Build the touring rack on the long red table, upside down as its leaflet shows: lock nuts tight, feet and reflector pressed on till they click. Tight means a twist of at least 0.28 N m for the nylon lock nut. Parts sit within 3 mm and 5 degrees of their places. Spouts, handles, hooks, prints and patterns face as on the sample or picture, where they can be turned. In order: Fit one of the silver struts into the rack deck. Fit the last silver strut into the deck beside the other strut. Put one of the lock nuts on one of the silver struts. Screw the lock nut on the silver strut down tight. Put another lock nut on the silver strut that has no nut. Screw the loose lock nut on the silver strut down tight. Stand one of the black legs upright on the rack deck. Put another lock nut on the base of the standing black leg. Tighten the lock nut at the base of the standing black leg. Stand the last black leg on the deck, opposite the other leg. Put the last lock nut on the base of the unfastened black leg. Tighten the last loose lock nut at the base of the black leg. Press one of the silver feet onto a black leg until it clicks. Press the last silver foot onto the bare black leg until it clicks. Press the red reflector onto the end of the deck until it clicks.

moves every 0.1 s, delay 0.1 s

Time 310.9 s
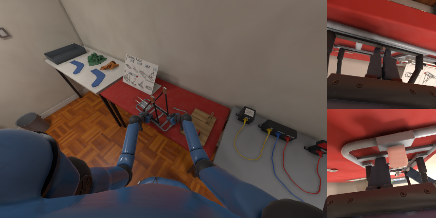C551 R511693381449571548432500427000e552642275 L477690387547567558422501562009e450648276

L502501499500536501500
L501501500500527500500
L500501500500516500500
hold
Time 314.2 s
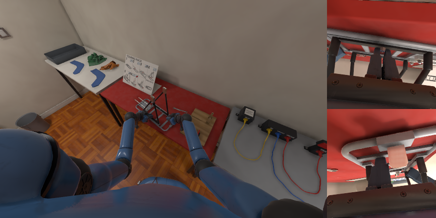C551 R511693381449571548432500427000e552642275 L477690387558567547437500578009e449647280

L500501500500517500507
L500501501500507500500
hold
L500500501
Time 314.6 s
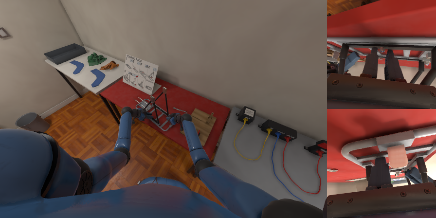C551 R511693381449571548432500427000e552642275 L478690386569567529461500592019e447643291

L500501502500491501500
L499502503500478501500
L499502502499467500500
L498501503499461500500
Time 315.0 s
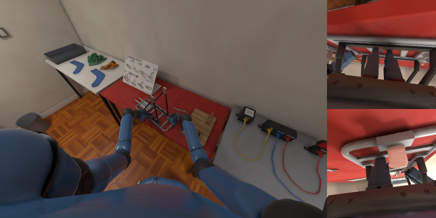C552 R511693381449571548432500427000e552642275 L478690387563567539447500585016e448645285

L497501503500461500500
L497501503501464500500
L498501502501467500500
L498501502500472499500
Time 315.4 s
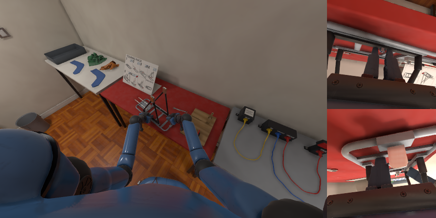C551 R511693382449571548432500427000e552642275 L476690388528567569407499538016e452650268

L498501502500478499484
L498501501500488500500
L499501501500496500500
hold
